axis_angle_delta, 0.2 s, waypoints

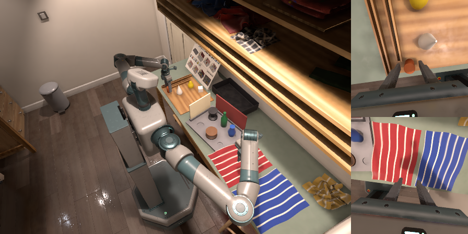R 415 -419 187, 0 0 -100, -2 -100 0, 49. L 399 548 47, 0 0 -100, -3 -100 0, 64. Base. Camera -90 -838 1318, 23 62 -75, 88 -46 -11

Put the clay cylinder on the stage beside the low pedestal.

right position: 0.0 0.0 0.0; rotation: -0.35 -0.91 0.22 0.1
left position: 0.0 0.0 0.0; gripper: 5.8
base: 0.0 0.0 0.0
